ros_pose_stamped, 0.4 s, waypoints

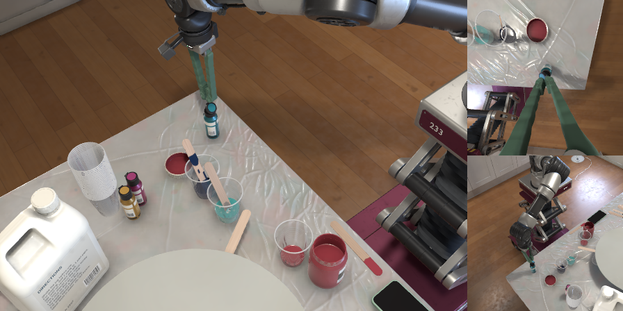R 469 -437 140, -1 7 -100, 22 -97 -7, 0. Camera 878 322 1003, -32 -53 -79, -81 58 -6
pose: {position: {x: 0.4693, y: -0.4365, z: 0.1397}, orientation: {x: -0.993, y: -0.113, z: 0.000, w: 0.035}}
gripper: {position: 0.0000}

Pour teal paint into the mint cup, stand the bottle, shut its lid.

pose: {position: {x: 0.4708, y: -0.4386, z: 0.1212}, orientation: {x: -0.993, y: -0.113, z: 0.000, w: 0.035}}
